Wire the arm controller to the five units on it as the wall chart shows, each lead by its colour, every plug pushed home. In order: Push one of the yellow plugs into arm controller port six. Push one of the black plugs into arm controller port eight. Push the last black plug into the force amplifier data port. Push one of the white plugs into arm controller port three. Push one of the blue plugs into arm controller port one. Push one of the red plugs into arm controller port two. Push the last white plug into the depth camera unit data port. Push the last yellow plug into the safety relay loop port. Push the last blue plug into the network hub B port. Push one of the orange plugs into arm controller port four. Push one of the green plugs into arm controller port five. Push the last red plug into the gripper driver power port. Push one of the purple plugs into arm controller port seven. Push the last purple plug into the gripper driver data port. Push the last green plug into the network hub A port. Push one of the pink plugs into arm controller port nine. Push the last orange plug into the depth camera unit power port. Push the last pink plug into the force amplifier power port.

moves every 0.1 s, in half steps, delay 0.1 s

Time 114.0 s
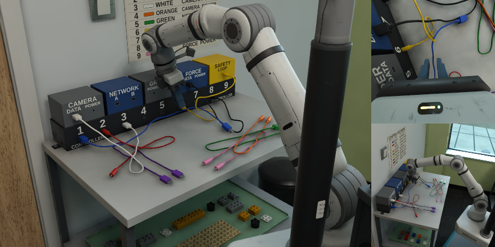C525 R495632555527595513542500409018e535553477

R499528498
R500524500
R500514500
R500508500
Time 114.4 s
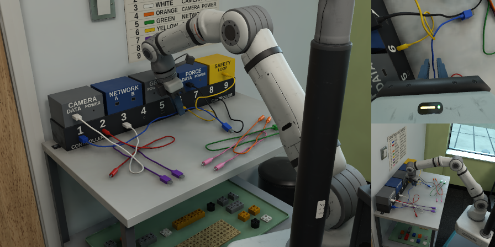C525 R495638555528595513543500410018e534554478

hold
hold
R502498499498500501482
hold
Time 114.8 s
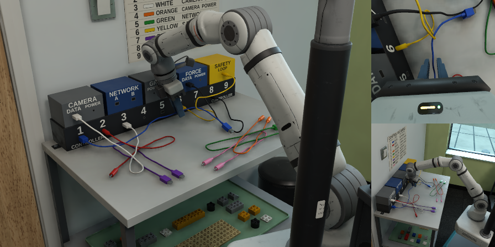C525 R495639555527595513543500410018e534554478

R500500500500500500500
hold
hold
hold
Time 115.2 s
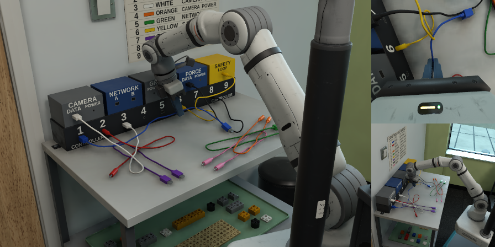C525 R495639555527595512543499410003e534554478

R494498495
R488496489
R476492478
R468488470
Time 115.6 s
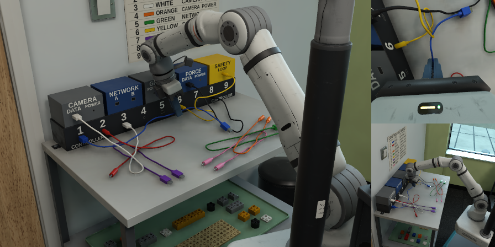C525 R492638553527595512543499410003e533554477

R457486465
R455486464
R457488463
R462488466
